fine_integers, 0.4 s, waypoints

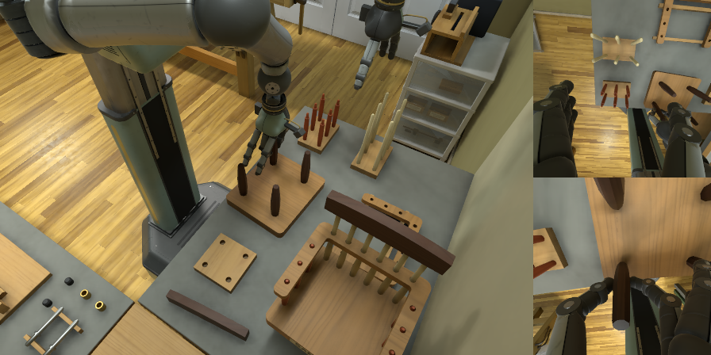R 348 54 93, 0 1 -100, -9 -100 -1, 18, tips 0 -19 144, 23 96 135, 0 17 145, -23 95 135. L 513 227 317, 0 0 -100, 0 -100 0, 126, tips 0 76 145, 23 -74 147, 0 -74 147, -23 -74 147. Base. Camera 694 -522 823, -33 52 -79, 84 54 0
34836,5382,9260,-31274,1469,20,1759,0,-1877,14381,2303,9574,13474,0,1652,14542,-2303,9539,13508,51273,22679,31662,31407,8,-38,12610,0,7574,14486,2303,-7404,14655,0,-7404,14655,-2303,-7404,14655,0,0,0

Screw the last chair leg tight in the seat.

34755,5375,9070,-29494,10592,-11,259,0,1254,12625,2303,8597,14178,0,-2748,11560,-2303,8396,14224,51262,22675,31664,31410,7,-19,12610,0,7574,14486,2303,-7404,14655,0,-7404,14655,-2303,-7404,14655,1,2,-3
